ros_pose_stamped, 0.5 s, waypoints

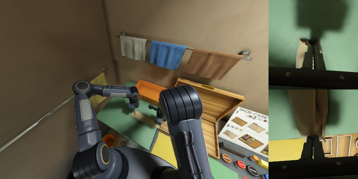R 405 -77 48, 0 1 -100, 97 -26 0, 3. L 466 137 48, -1 0 -100, 97 -26 -1, 3. Base. Head 15 45. Camera 52 22 735, 68 18 -71, 26 -97 0
right_pose: {position: {x: 0.4053, y: -0.0769, z: 0.0479}, orientation: {x: -0.793, y: -0.609, z: -0.002, w: 0.002}}
right_gripper: {position: 0.0028}
left_pose: {position: {x: 0.4658, y: 0.1374, z: 0.0480}, orientation: {x: -0.794, y: -0.608, z: 0.004, w: 0.003}}
left_gripper: {position: 0.0025}
base: {forward: 0.0000, left: 0.0000, turn_left: 0.000}
head: {pan: 0.260, tilt: 0.787}

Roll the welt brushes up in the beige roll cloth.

right_pose: {position: {x: 0.4016, y: -0.0759, z: 0.0625}, orientation: {x: -0.793, y: -0.609, z: -0.002, w: 0.005}}
right_gripper: {position: 0.0043}
left_pose: {position: {x: 0.4621, y: 0.1387, z: 0.0621}, orientation: {x: -0.794, y: -0.608, z: 0.002, w: 0.002}}
left_gripper: {position: 0.0039}
base: {forward: 0.0001, left: 0.0001, turn_left: 0.000}
head: {pan: 0.263, tilt: 0.786}
